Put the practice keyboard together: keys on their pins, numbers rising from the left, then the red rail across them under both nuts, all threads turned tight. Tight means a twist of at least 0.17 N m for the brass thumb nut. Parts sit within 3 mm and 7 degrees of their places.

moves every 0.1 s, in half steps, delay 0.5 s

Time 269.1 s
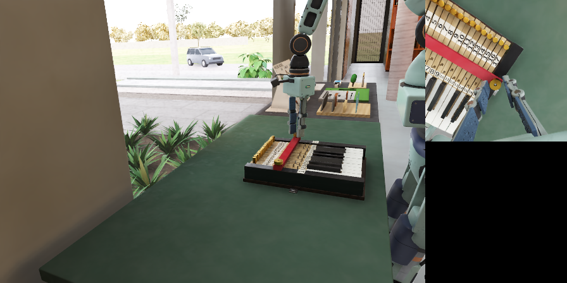C518 R570578508500600499446501584033e607428500

R502500499500392500500
R500500500500398500500
R500502500502424499500
R500502500502454501500
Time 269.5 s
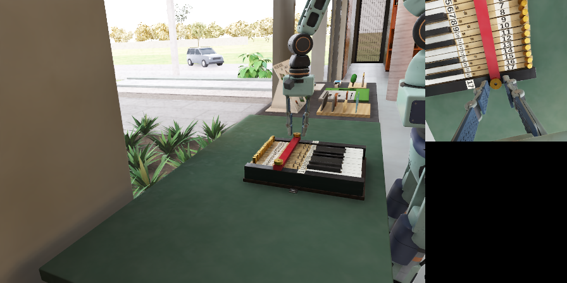C518 R570578508501600499404501528033e610430505

R499502498502478501500
R500500500500494500500
hold
R500500500500500500467
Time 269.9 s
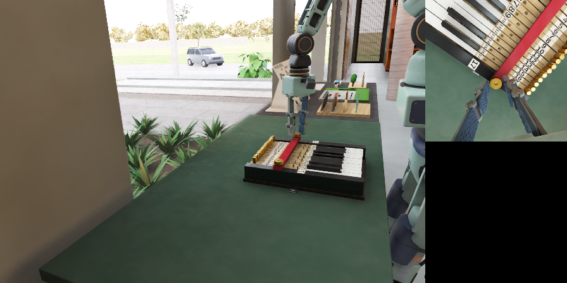C518 R570578508501600499417500444033e614432513

hold
R500500500
hold
hold
